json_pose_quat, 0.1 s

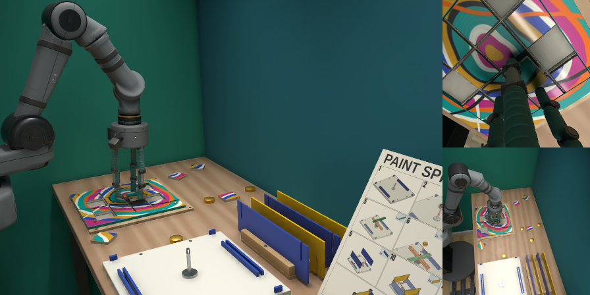R 461 71 45, -8 0 -100, 100 1 -8, 57. Base. Camera 138 -1195 522, 42 87 -27, 89 -45 -5
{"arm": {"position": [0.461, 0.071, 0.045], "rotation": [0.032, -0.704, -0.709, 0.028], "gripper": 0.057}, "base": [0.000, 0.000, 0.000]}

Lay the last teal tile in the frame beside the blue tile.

{"arm": {"position": [0.461, 0.070, 0.040], "rotation": [0.031, -0.705, -0.708, 0.028], "gripper": 0.055}}
